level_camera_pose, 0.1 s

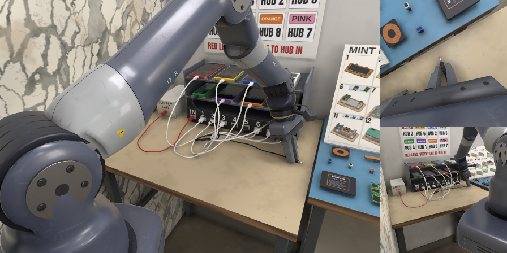R 269 456 599, 23 95 -22, -67 -1 -75, 15. Base. Camera 471, -3 49 87, 100 7 0
R567614400523595478433499425015 B500500500

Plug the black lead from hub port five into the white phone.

R567615400523595478433499425016
